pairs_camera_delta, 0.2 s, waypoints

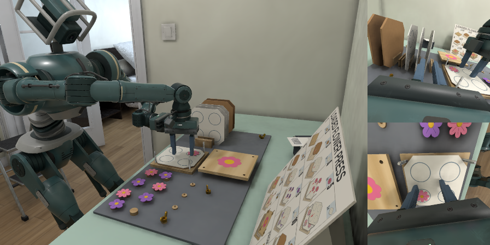R -3 101 980, 4 94 33, -97 -3 22, 53. L -11 5 1155, 90 10 -42, -43 31 -85, 19. Base. Camera 1232, -4 -94 -33

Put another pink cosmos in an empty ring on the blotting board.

R: position x=-27 y=+8 z=-21 rotation rx=-0.4 ry=-8.2 rz=-2.6 | L: position x=+0 y=+0 z=+0 | base forward=+0 left=+0 turn_left=+0.0
